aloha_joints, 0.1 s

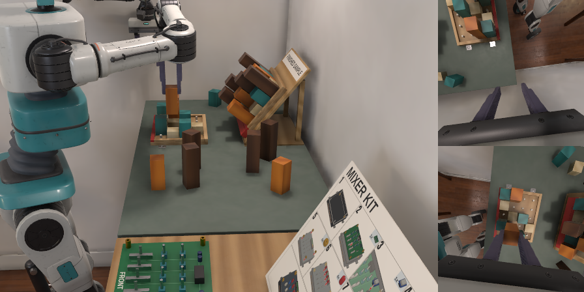R joints 92 -4 -83 75 -90 97 10, 434 92 164, 1 1 -100, 93 -36 0, 37. L joints 122 66 -122 91 -78 87 -89, 463 427 167, 0 0 -100, -93 36 0, 58. Torso joints 393. Camera -79 -1379 675, 38 82 -42, 91 -42 1
[2.132, 1.150, -2.131, 1.590, -1.357, 1.526, -1.562, 0.45, 1.613, -0.075, -1.444, 1.303, -1.567, 1.694, 0.180, 0.29, 0.393]

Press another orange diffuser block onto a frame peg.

[2.132, 1.150, -2.131, 1.590, -1.357, 1.526, -1.562, 0.45, 1.606, -0.072, -1.449, 1.304, -1.572, 1.689, 0.177, 0.21, 0.393]
